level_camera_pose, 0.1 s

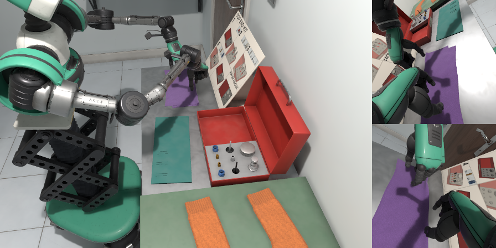R 10 778 1034, -4 99 -10, 33 11 94, 28, tips 15 16 125, 15 77 125, 7 43 74, -10 40 66, -22 39 60. L -77 779 1143, -6 99 9, -53 -11 84, 29, tips 15 -16 124, 15 -77 125, 6 -43 74, -10 -40 66, -21 -39 60. Base. Camera 836, -2 70 71, 100 3 0
R502695508496599490533511594028t500500500i500500500m500500500r500500500l500500500 L481695536494599509447489584029t500500500i500500500m500500500r500500500l500500500 B500500500

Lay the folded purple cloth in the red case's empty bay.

R502696513506600495512504599029 L478696530504600506466496594029i500500499m500500499
